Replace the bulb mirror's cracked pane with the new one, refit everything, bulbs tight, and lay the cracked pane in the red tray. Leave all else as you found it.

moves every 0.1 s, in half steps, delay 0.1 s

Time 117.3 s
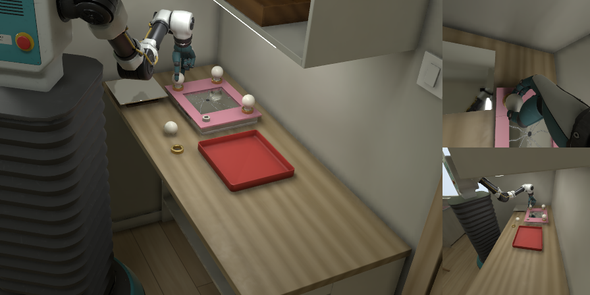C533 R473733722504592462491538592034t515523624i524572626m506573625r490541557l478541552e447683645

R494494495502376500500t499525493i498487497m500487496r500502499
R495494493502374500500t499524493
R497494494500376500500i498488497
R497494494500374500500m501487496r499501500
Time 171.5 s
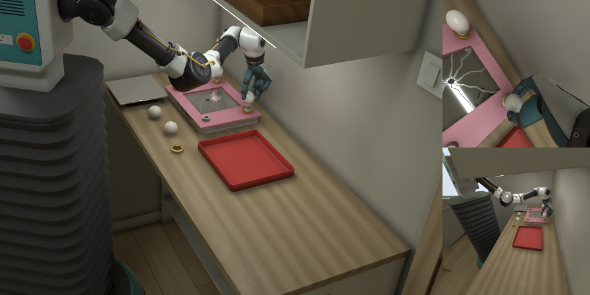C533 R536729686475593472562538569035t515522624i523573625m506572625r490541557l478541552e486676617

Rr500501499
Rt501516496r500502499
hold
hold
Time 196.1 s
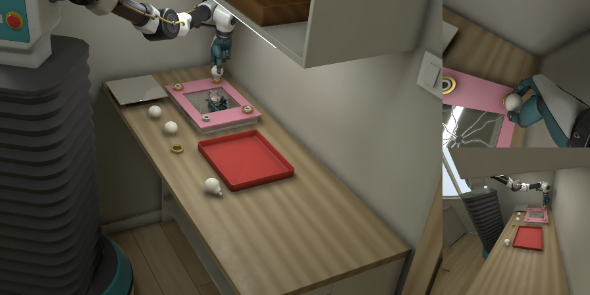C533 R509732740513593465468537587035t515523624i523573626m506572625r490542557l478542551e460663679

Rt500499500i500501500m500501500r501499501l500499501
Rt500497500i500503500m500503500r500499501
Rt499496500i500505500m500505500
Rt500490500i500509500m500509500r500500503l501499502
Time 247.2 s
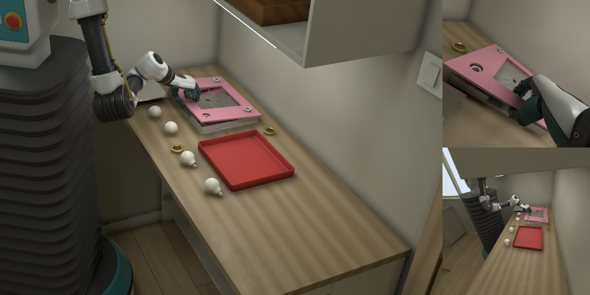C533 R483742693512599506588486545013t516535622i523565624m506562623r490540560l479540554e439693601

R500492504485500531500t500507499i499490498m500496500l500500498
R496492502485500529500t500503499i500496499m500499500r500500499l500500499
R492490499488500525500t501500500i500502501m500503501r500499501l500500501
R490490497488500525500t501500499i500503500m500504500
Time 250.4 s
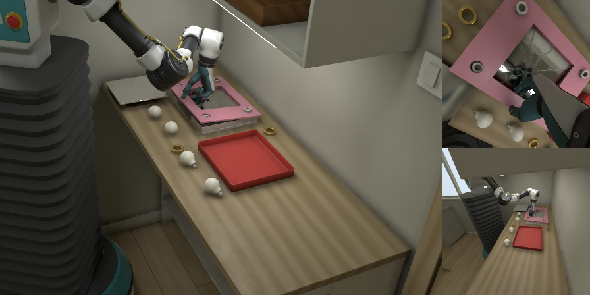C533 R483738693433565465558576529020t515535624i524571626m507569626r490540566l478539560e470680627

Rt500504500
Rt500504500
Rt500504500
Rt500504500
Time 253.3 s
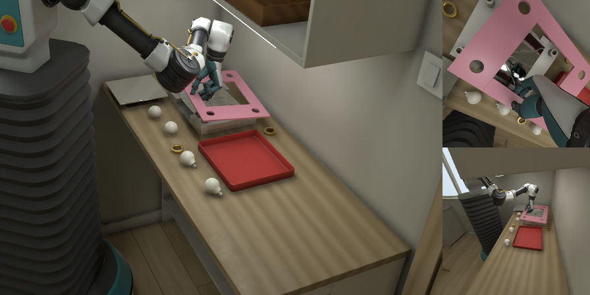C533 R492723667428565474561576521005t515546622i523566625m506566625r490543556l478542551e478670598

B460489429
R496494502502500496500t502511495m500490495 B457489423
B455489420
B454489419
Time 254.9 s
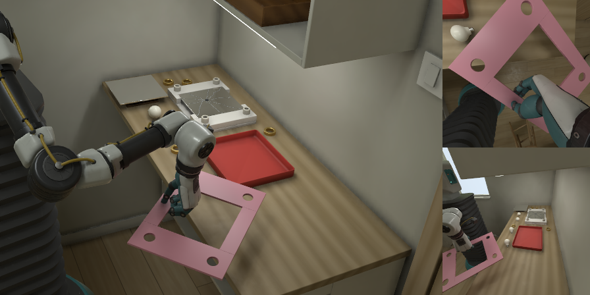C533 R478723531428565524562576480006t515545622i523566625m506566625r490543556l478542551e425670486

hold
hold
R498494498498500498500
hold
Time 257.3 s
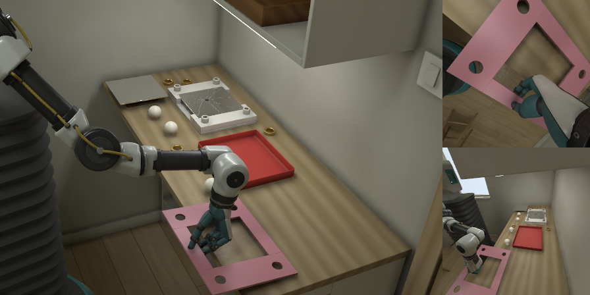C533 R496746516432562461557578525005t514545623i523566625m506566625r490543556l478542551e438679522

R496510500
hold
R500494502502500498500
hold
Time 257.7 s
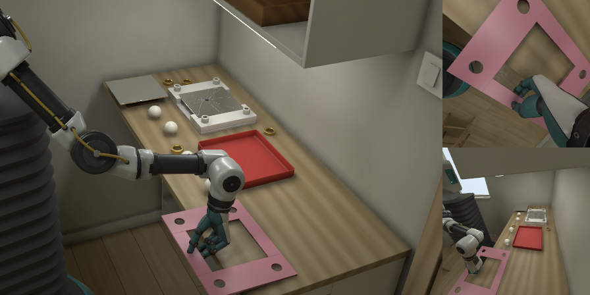C533 R496748515434564462559577526005t514545623i523566625m506566625r490543556l478542551e437680521

hold
R496496500504502500500t501505498i500495499m500494497
R496494498506502501500t501500500i500499500m500499500
R496492496506504501500t500498500i500502500m500502500
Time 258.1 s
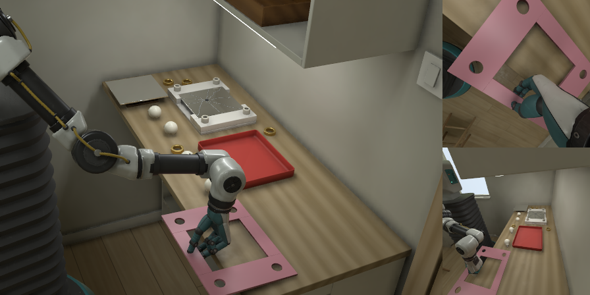C533 R496748515432564464558577527007t515545623i524567625m506566625r490543556l478542551e438679520

R496492496506504499500t500499500i499500500m500501500
R494498497509502493500t500497500i499501499m500502499
R490506497509500485500t500498500i500499499m500500499
R488510495510500479500t500480501i500508500m500509500r500498504l500498502
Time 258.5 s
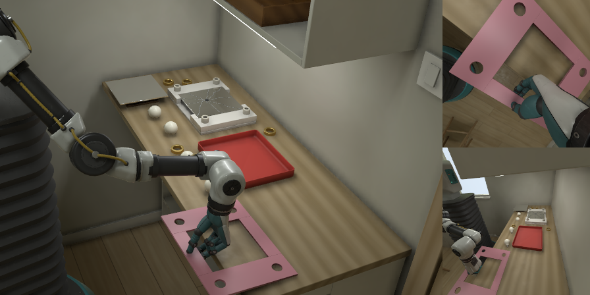C533 R495748515435569468562573530012t514543623i523570625m506569625r490543556l478542551e435680515

R486510495510500479500t500478501r500499504l501498503
R488512497508500483500t501478501i500512500m500511500r500497505l501498506
R490516499507500487500t500489500i500510499r500499505
R494512499510500481500m500503500r500500504
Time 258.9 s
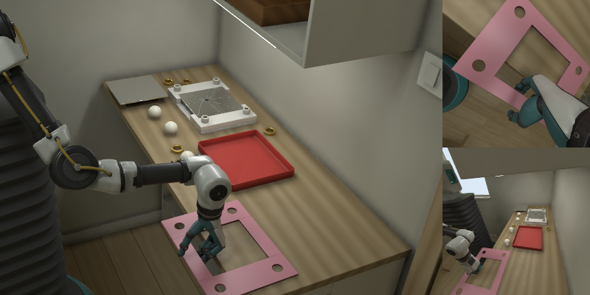C533 R494751514444578472570563534045t515520624i523583625m506577625r490540561l479539556e427682505

R496510500514500473500t500497500i501500500m501506500r500500504l500500502
R498506500517500467500i500494501m501507501r500500502l500500502
R500500500517500465500t500496501i500493501m501509501r500500502
R500496502515500469500m500508500
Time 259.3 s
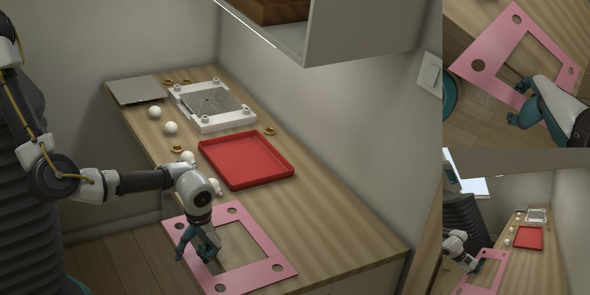C533 R494754514461590480581543540050t515517624i524581626m507584626r490540565l479539559e419680492

R500494504512500473500t500497501i500499500m500499500r500500501
R500494504512500477500t500498500i500501500m500494500
R502492502512500477500t500499500m500495500
R502476502508500483500t500501500i500499500m500500499
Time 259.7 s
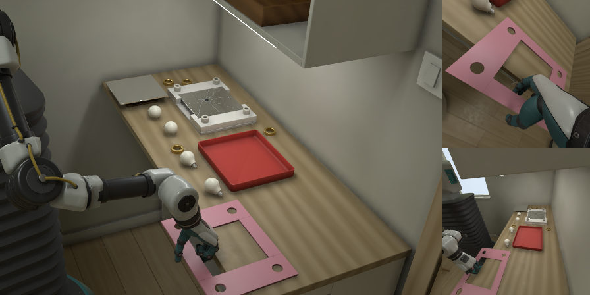C533 R495753515477597489587526543052t515514625i524580626m507582626r490540566l479539559e413676483

R502456502505500490500t501500500i500499500m500499500
R500444502503500494500t501505499i500497499m500497499
R500446502502500496500t500501500i500500499m500496500
R498464502
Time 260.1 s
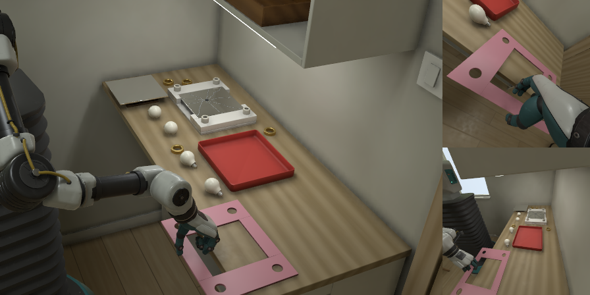C533 R495745515483598491588519543047t515517624i524578625m507580625r490540566l479539559e414667475

R500482502i500501500
Rt500499500
hold
hold
hold
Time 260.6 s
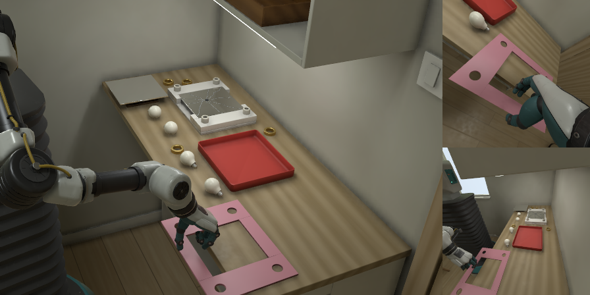C533 R495743515483598491588519543049t515515625i524579625m507579625r490540566l479539559e414665473

hold
hold
R498498500
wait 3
R493486534498472504500t500501500
R488476565493442509500t500506499i500498500m500498499r500500499
R484468589491422511500t500502500m500498500r500500501
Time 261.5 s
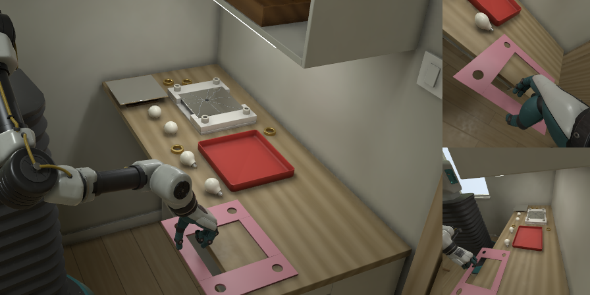C533 R494741519482597487579522557047t515516624i524578625m507578625r490540566l479539559e416667475

R484468589489422511500t500506499i500497500m500497500r500500499
R482470587487422509500t500500501r500500501
R482470585485422509500t500506499i500498500m500498500r500500499
R480470585485422507500t500500501i500498500m500498500r500500501
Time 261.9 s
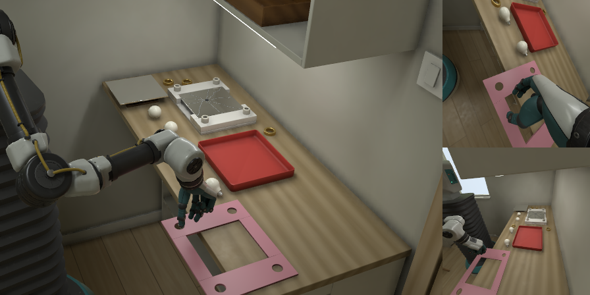C533 R491736535487595470539532586040t515520624i524575625m507575625r490540566l479539559e420679490

R480468585484422505500t500505499i500498500m500497500r500500499
R478470584484422503500t500499500i500498500r500500501
R479472578484426501500t500506499i500498500m500498500r500500499
R485480553490450501500t500498500r500500501
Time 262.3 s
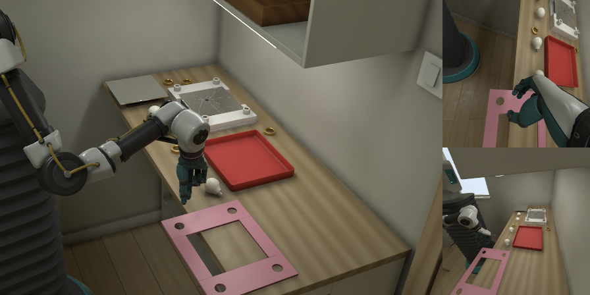C533 R488730551505591458492542590035t515523624i524573625m506573625r490540566l479539559e422689514

Rt500504500m500498500r500500499
R498496500t500497501m500500501r500500501
R498498496500500500500
Rm500501500
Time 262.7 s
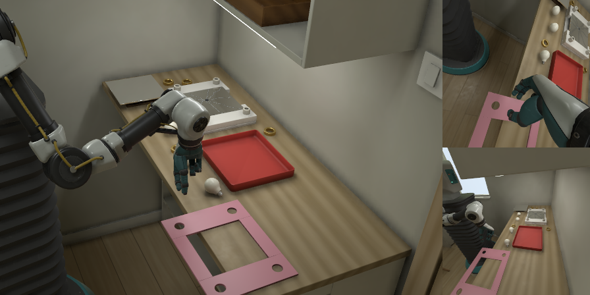C533 R488729553509590457483544588034t515523624i524572625m506572626r490540566l479539559e422690519

hold
B501501503
B505503513
B511505528
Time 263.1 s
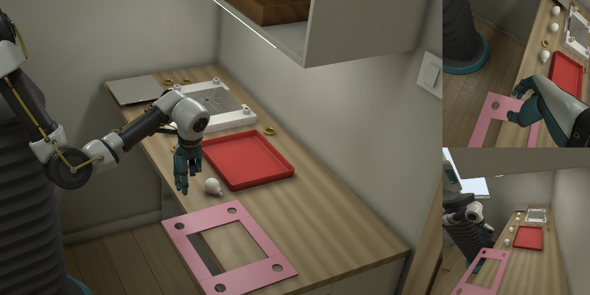C533 R488729555509590457482544588035t515522625i524572625m506572625r490540566l479539559e423691521

B517508544
B523512557
B526515567
B529516573
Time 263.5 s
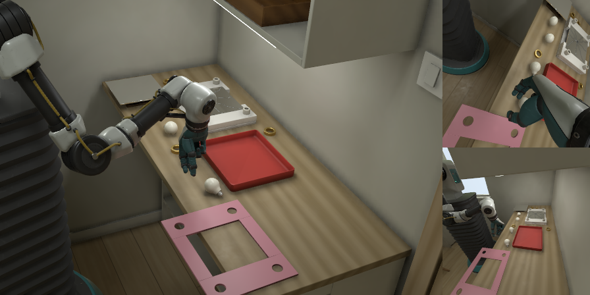C533 R493729585516590459469544584035t515522625i524572625m506572625r490540566l479539559e433691541

R496496504 B529516577
B530517577
B528516573
B526514566
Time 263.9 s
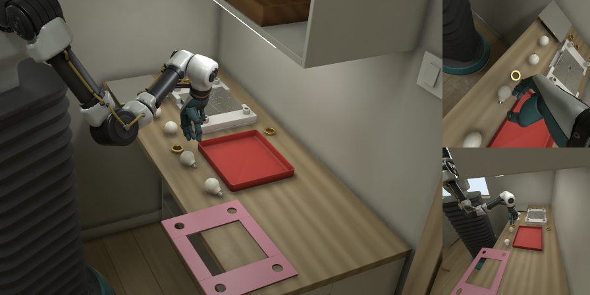C533 R491729628524590463451544575035t515522625i524572625m506572625r490540566l479539559e443691571

B521511556
B516509543
B511506530
B505503514
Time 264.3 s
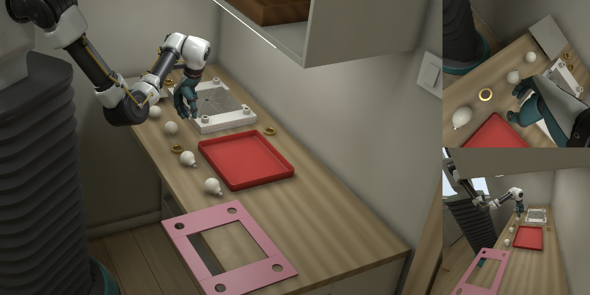C533 R486729653529590467441544568035t515522625i524572625m506572625r490540566l479539559e446691590

hold
hold
hold
hold
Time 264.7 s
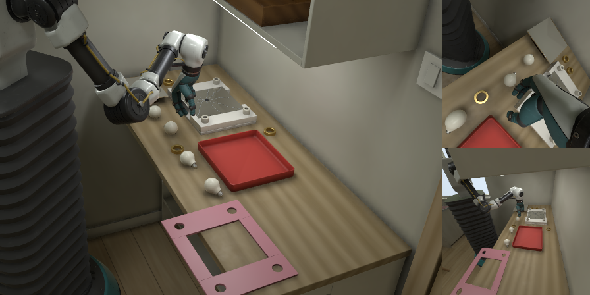C533 R485729653529590467441544568035t515522625i524572625m506572625r490540566l479539559e446690591

hold
hold
hold
hold
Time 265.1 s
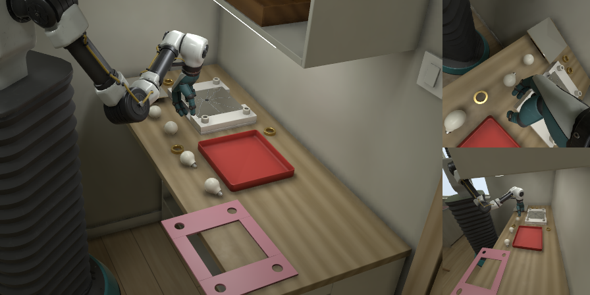C533 R485729654529590467441544568035t515522625i524572625m506572625r490540566l479539559e446691591

R493502528496472496500
R489508557493442491500
R483510581491422487500
R485510581491420485500
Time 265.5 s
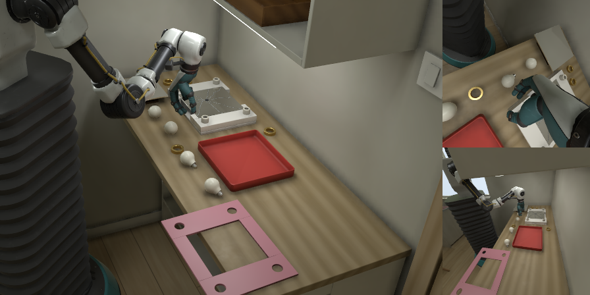C533 R485731663542587475426549546036t515522625i524572625m507572625r490540566l479539559e438692605

R485510577493420485500
R487512573495422486500
R489512573497420484500
R489510573500420482500
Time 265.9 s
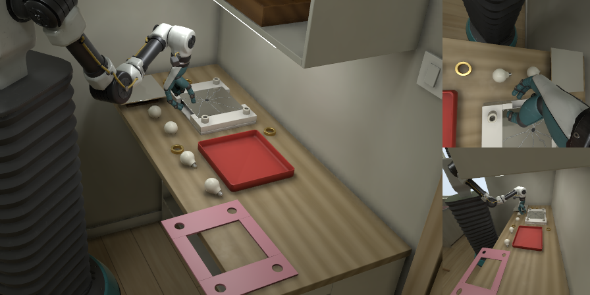C533 R483733679558582499418558502036t515522625i524572625m506572625r490540566l479539559e429690621

R490510571503422484500
R490510567503426486500
R494504544503450490500
R496500518503478494500
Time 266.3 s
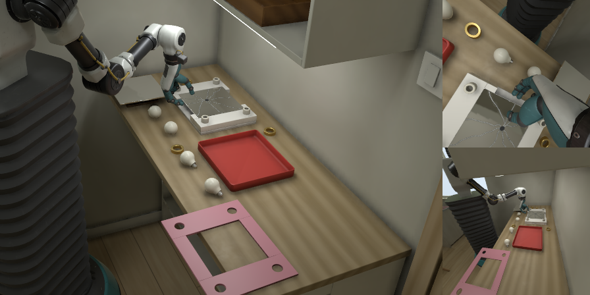C533 R482736692559576527431565467036t515522625i524572625m506572625r490540566l479539559e423688628

hold
hold
R498496498500500500500
R500506500500500502500
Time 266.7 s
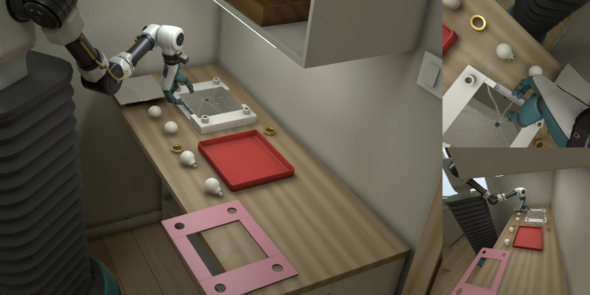C533 R482736693559575529433566467036t515522625i524572625m506572625r490540566l479539559e423688628

R506522503
R512538505498500504500
R513544507498500504500
R519534510
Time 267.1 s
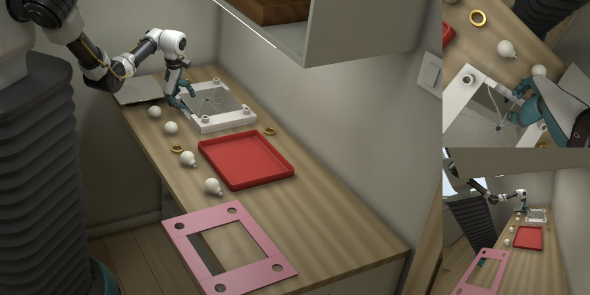C533 R484742694557577528431564466036t515522625i524572625m506572625r490540566l479539559e426686630

R525516512
R531500515502500498500
R533496517502500496500
R531496515505500492500t500504500i500497501m499495501
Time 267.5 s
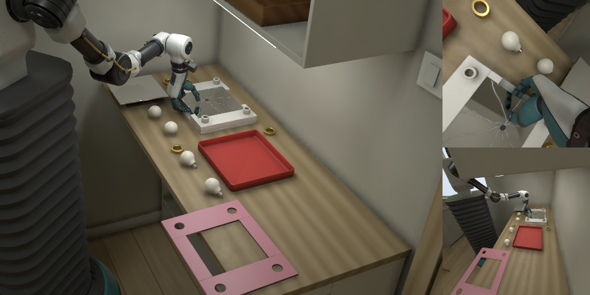C533 R488744696557577529431564466037t515522625i524572625m507575625r490540566l479539559e430681634

R519490508505500490500m499495500
R500484500505500490500t500506500i500501500m500495500
R490484495505500490500t500505500m500494500
R488488495503500490500t500505500
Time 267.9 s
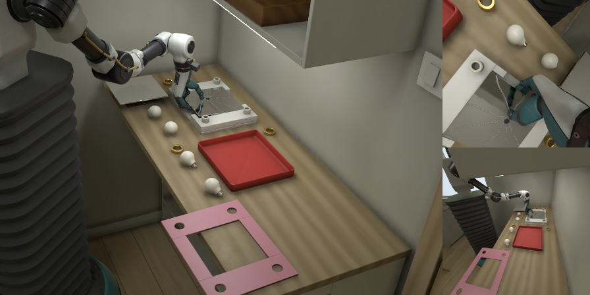C533 R491743697561573531435569468028t515527625i524573625m506568625r490540566l479539559e429683632

R488492495503500492500t500505500m500495500
R490494497503500494500t500505499m500500499
R490494497505500494500t500505499
R492492497503500494500t500504500
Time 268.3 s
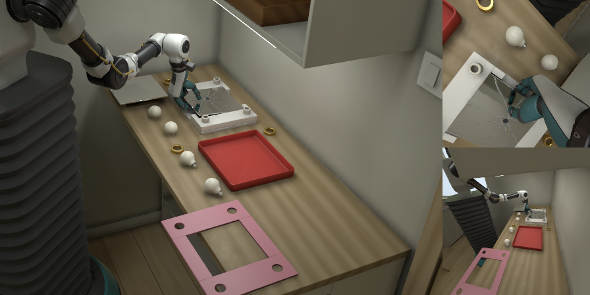C533 R490742697564569532438572469022t515533624i524573625m506566625r490540566l479539559e426685630

hold
Rt500502500
Rt500501499i500498500m500498500r500500499
Rt500508496i499495499m500495498r500500497l500500499
Rt501517493i499490498m500490496l500500497
